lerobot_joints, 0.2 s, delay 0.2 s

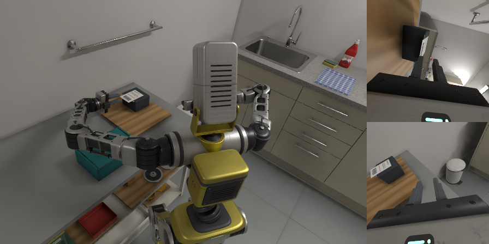R joints 98 38 -105 129 -154 81 100, 493 -93 906, 87 7 -48, 6 -100 -2, 28. L joints 74 53 -88 60 -2 52 -11, 622 260 882, 51 -85 -15, 8 -12 99, 24. Torso joints 284. Base. Camera -526 372 1676, 71 -32 -63, -32 -94 13
{"right_j1.pos": 97.8, "right_j2.pos": 37.7, "right_j3.pos": -105.0, "right_j4.pos": 129.3, "right_j5.pos": -154.0, "right_j6.pos": 81.4, "right_j7.pos": 100.1, "right_grip.pos": 25, "left_j1.pos": 74.1, "left_j2.pos": 53.2, "left_j3.pos": -88.5, "left_j4.pos": 59.7, "left_j5.pos": -1.9, "left_j6.pos": 51.6, "left_j7.pos": -11.4, "left_grip.pos": 22, "t1.pos": 284.2, "forward.pos": 0.0, "left.pos": 0.0, "turn_left.pos": 0.0}

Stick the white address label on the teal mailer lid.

{"right_j1.pos": 97.8, "right_j2.pos": 37.7, "right_j3.pos": -105.0, "right_j4.pos": 129.3, "right_j5.pos": -154.0, "right_j6.pos": 81.5, "right_j7.pos": 100.1, "right_grip.pos": 25, "left_j1.pos": 64.9, "left_j2.pos": 46.3, "left_j3.pos": -81.5, "left_j4.pos": 50.9, "left_j5.pos": 5.6, "left_j6.pos": 56.3, "left_j7.pos": -22.5, "left_grip.pos": 22, "t1.pos": 284.3, "forward.pos": 0.0, "left.pos": 0.0, "turn_left.pos": 0.0}
